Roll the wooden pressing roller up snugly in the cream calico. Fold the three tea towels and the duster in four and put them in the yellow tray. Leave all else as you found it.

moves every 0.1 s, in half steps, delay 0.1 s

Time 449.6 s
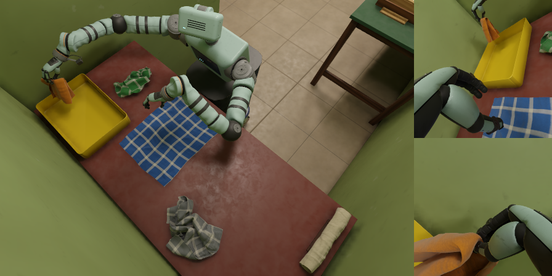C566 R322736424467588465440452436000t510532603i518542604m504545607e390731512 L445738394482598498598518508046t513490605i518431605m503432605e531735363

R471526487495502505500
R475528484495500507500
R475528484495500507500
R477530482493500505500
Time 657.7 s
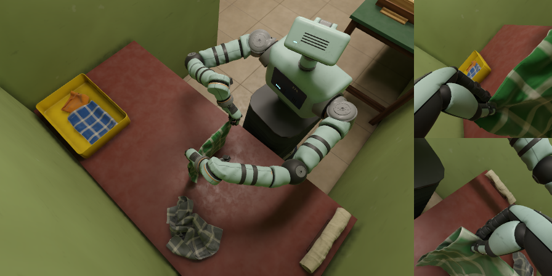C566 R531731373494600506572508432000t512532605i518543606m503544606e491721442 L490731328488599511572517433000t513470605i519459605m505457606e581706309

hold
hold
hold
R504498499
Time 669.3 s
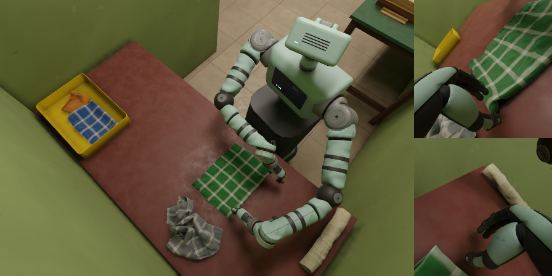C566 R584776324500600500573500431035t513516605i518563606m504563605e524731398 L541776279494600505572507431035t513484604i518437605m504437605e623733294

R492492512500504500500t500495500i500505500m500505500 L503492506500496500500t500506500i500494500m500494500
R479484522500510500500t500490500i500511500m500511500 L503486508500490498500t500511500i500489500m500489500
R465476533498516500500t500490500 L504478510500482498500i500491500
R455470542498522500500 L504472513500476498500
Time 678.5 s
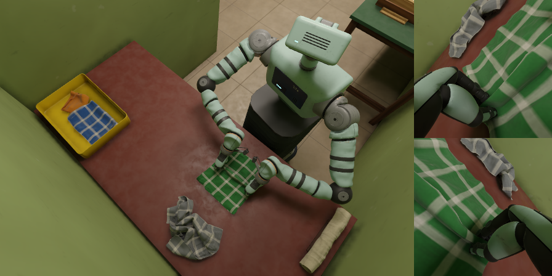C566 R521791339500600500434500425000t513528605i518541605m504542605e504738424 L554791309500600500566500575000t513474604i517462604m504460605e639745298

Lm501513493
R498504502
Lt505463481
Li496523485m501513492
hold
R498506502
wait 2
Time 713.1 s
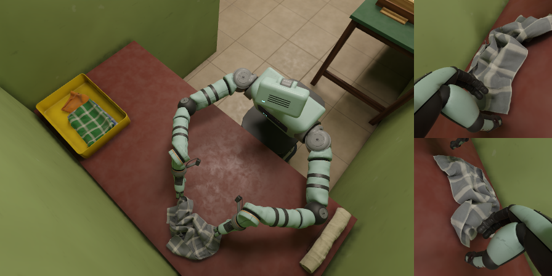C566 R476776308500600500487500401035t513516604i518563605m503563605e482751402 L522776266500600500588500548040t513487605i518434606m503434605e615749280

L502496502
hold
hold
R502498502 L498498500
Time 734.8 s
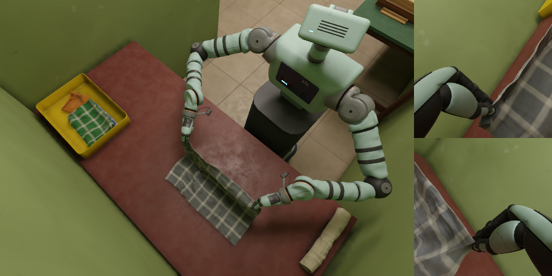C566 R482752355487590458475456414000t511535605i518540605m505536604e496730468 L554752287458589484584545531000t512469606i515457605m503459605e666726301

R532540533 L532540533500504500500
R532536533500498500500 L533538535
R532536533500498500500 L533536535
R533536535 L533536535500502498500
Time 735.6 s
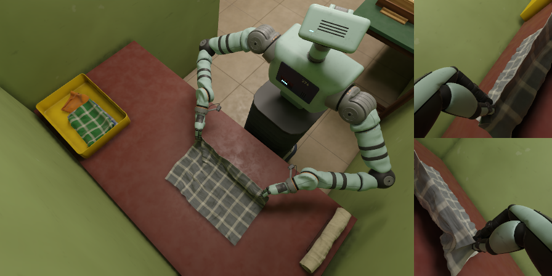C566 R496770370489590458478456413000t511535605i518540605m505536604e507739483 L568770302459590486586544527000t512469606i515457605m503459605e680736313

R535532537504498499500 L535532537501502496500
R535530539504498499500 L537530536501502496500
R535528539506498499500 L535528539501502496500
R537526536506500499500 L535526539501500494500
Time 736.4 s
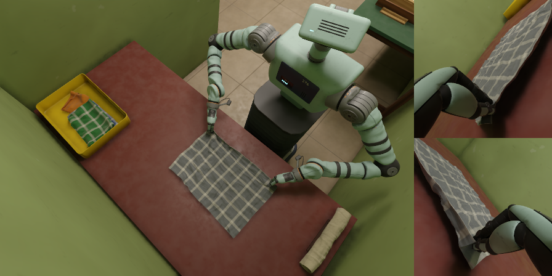C566 R511783386492593465479464409000t511536605i518540605m505536604e518743496 L583784318465593489589537527000t512469606i515457605m503459605e692741326

R508502509 L508502509
hold
hold
hold
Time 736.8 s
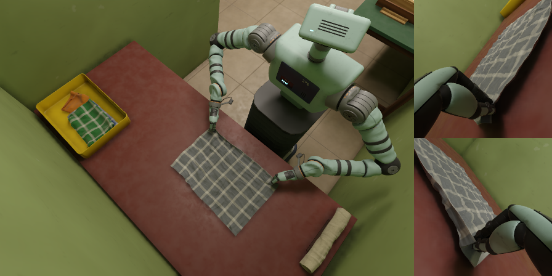C566 R512785388492594466479465409000t511536605i518540605m505536604e520743497 L585785320467594490590535527000t512469606i515457605m503459605e693741327

L502496502
hold
R503498504 L505496503500500498500
R505498505502500500500 L507498505
R507498507 L510498510
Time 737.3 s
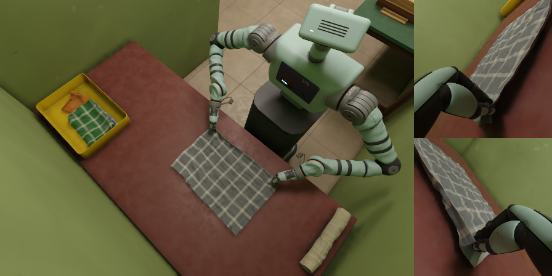C566 R513785389492594467479466409000t511536605i518540605m505536604e520743498 L585785320467594490590534527000t512469606i515457605m503459605e693741327

R510500508502500500500 L513496514502500498500
R510500510 L515496516
R510500510502500500500 L517498515500500498500
R512500510504500499500 L517498515499502496500
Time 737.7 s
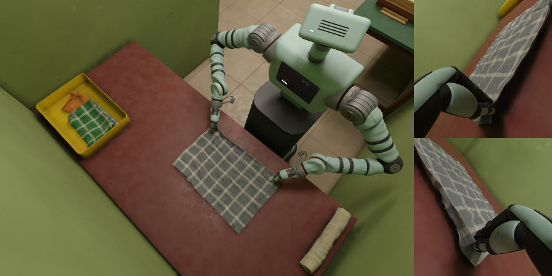C566 R514785390492594468478467408000t511536605i518540605m505536604e521743499 L588785323469594490590533528000t512469606i515457605m503459605e695740328

R510500510 L515498514501502496500
R507500507 L512498510
R505498505 L507496507
R505498503502498498500
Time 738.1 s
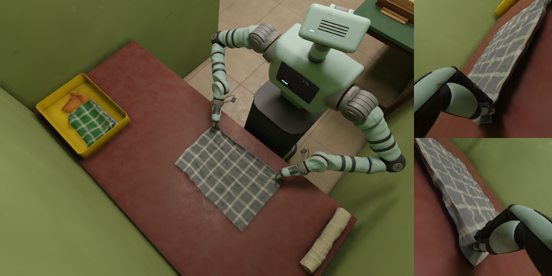C566 R516786392492595470478469408000t511536605i518540605m505536604e522743500 L591785325471595491591531527000t512469606i515457605m503459605e698738329

R502498502 L502498502
R500498500500500500500
hold
R500496502
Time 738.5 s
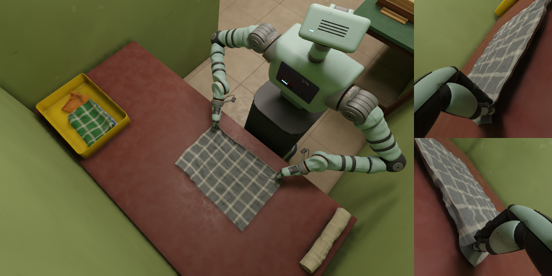C566 R516786392493595470478469407000t511536605i518540605m505536604e521742500 L591785325471595491591531527000t512469606i515457605m503459605e698738330

hold
hold
R502498502502500500500 L502498502501500496500
R503498504506500499500 L502500502503498491500
R501500506512500498500 L503502504504498487500
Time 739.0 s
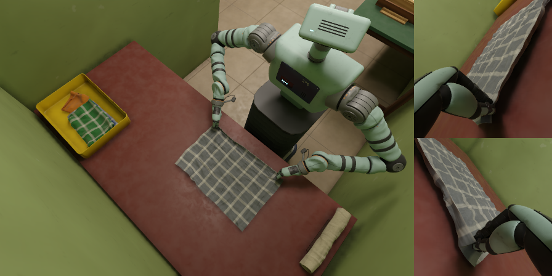C566 R517786393494596472478471407000t511536605i518540605m505536604e521742500 L591785326474596492592528528000t512469606i515457605m503459605e697738328

R501502508518500497500 L505506503505500483500
R504504510522500496500 L502508502506500479500
R504504510523500494500 L500510500508500476500
R501504508523500494500 L498510498506500477500
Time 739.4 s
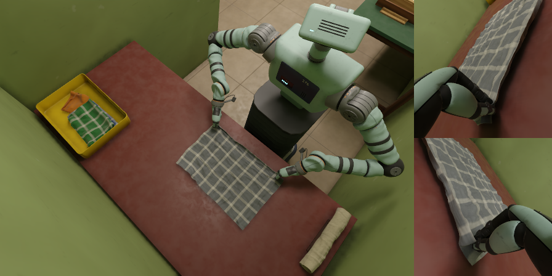C566 R517788395497599487477487404000t511536605i518540605m505536604e516740496 L592788326489599497595512529000t512469606i515457605m503459605e692738322

R501506508520500497500 L498510498505500481500
R501504506516500497500 L498506500504500487500
R501502504510498496500 L500502500503500491500
R501500504506498499500
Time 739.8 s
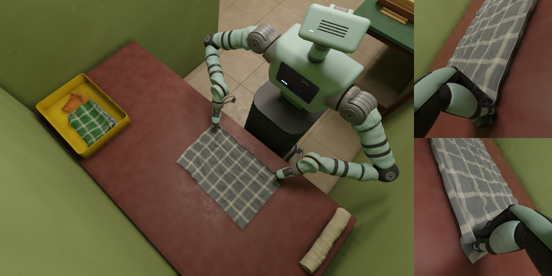C566 R517789396499600498477498403000t512536605i518541605m505536604e513740492 L591790326499600500596501529000t512469606i515457605m503459606e687738319

R501498504502500500500
hold
R500498502
Rt503518493 Lt503478492
Rt502509496i499494497m499503499 Lt502487495i502507497m501499498
Rt501493499i500511501m499516502 Lt501503498i502493500m501487500
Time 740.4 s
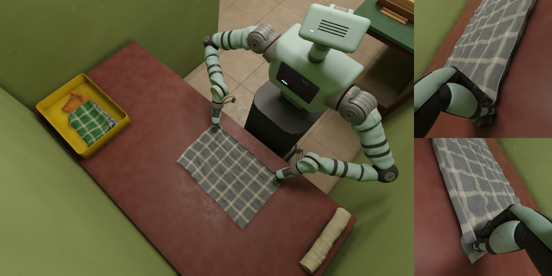C566 R517789396500600500477500403000t512536605i519542605m505536604e512739492 L592790326500600500596500529000t512469606i515457605m503459606e686738318

Rt501482500i500519500m500525502 Lt500514499i502483501m501481500
Rt500478501i498519500m500519502 Lt500517499i501481499m500484499
Rt500484500i498516498m500516499 L500498502m500489500
Ri499508499m499507499 Lt500506500i501494499
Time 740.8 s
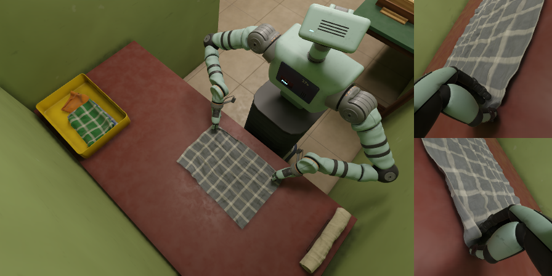C566 R517789396500600500477500403022t513523605i519558606m504556606e512739492 L592790326500600500596500529023t513478604i517443606m504442605e686738318

Ri500501499
Ri500498500m500501500
hold
Rm500499500
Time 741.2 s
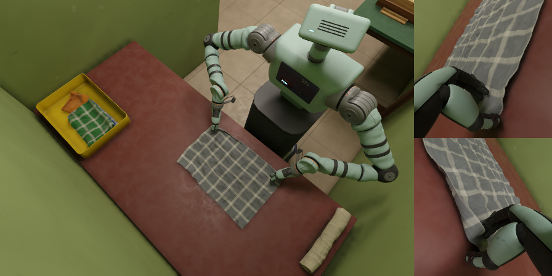C566 R517789396500600500477500403036t513516604i518564605m503563605e512739492 L592790326500600500596500529034t513484604i518437605m503437605e686738319

L502498502
R503498504t500501500
R503498508 L504498501
R501498508 L509498503
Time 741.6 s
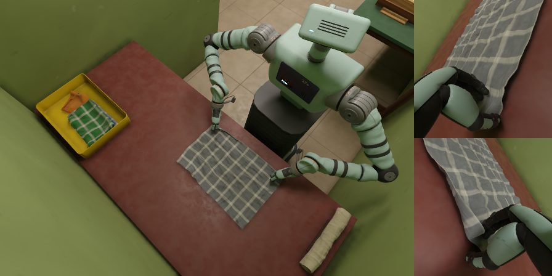C566 R517790397500600500477500403034t513516604i517563605m503562605e512739492 L592790326500600500596500529034t513484604i518437605m503437605e687738319

R502498510 L509498503
R504500510 L509498503
R504500510 L511498502498502500500
R504498511 L511498502
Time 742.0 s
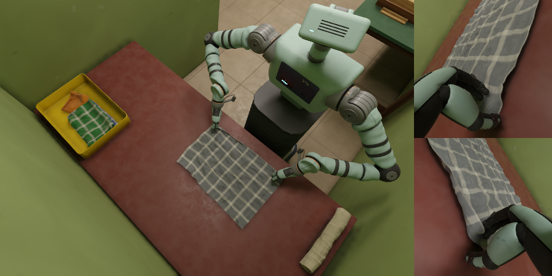C566 R518790398500600500477500403034t513516604i517563605m503562605e512738494 L593791326500600500596500529034t513484604i518437605m503437605e688737319

R504498511 L511498504
R504498510i500499500 L511498504
R502498510m500501500 L509498505
R502498512 L509498505
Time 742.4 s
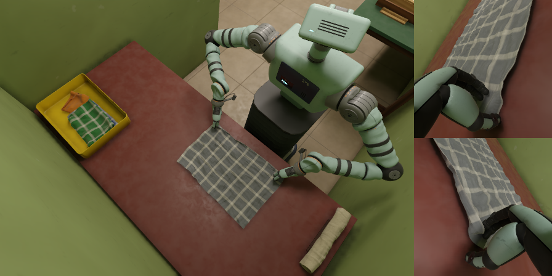C566 R518790400500600500477500403034t513516604i518563605m503562605e513737496 L596791327500600499596500528034t513484604i518437605m504437605e690736320

R504496511i500499501 L511496502
R504496510 L511496502m500501500
R504498510i500498500 L511496504
R504498510 L509496505
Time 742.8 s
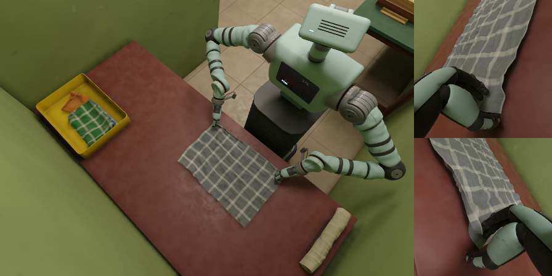C566 R519790402500600500477500403034t513516604i518563606m503563605e514736498 L598790327500600499596500528034t513484604i518437605m504437605e692735320

R503498508 L507496503
L504496501
Ri500501500
hold
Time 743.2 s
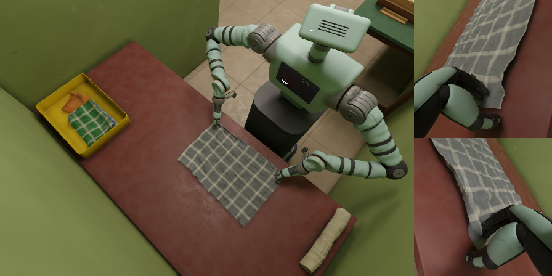C566 R519790404500600500477500403034t513516604i518562605m503563605e514735499 L599790328500600499596500528034t513484604i518437605m504438605e693734321

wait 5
R500490502 L502492502
R500484502 L502484502
R502476500 L500476500
R502468498 L498468500e495478485
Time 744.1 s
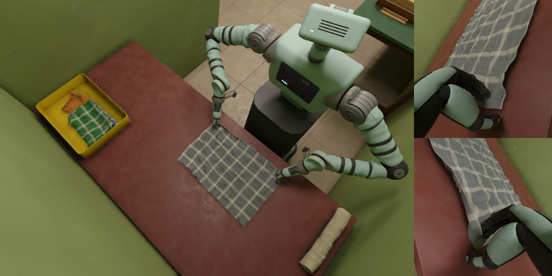C566 R519789404500600500477500403034t513516604i518562605m503563605e513734499 L599789328500600499596500528034t513484604i518437605m504438605e693733320

R500464498 L500464502502500500500
R500466500 L500466502
R502474500 L500474502
R502480500 L500482500
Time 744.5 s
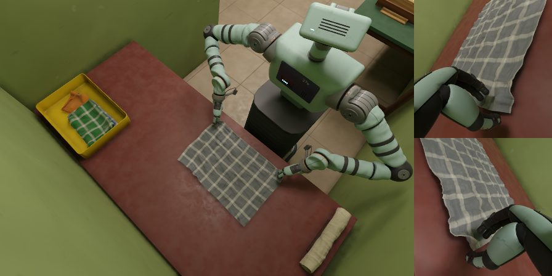C566 R519782403500600500477500403034t513516604i518562605m503563605e511730498 L598782328500600500596500529034t513484604i518437605m504438605e692728317

L500488502
R500496500
L502498502
hold
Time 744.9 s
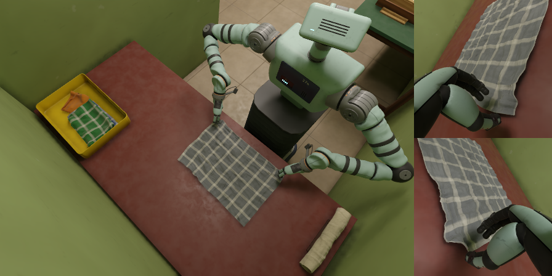C566 R519780403500600500477500403034t513516604i518562605m503563605e510729498 L598780328500600500596500529034t513484604i518437605m504438605e692727316

hold
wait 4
R505494495500496500500t500494500i500506500m500506500 L491492497500502500500t500506500i500495500m500494500
R510488488500490500500t500489500i500511500m500511500 L483486493500506502500t500511500i500489500m500489500
R515482479500484500500 L470482489500512502500
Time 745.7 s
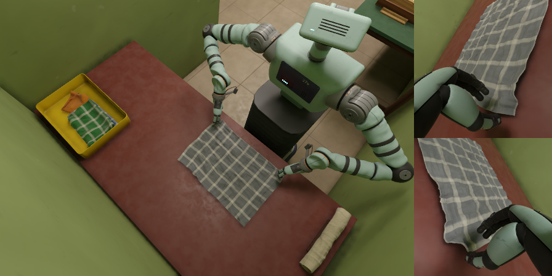C566 R519779402500600500478500402036t513515604i518564605m503564605e510729497 L598779327500600500596500528036t513485605i518436605m504437605e691727315

R520476472500478500500 L459476487498516500500
R524472465500474500500 L449472485498520500500
R528472463500470500500 L441470486500522500500m500499500
R530474462500468500500 L434470485500524500500
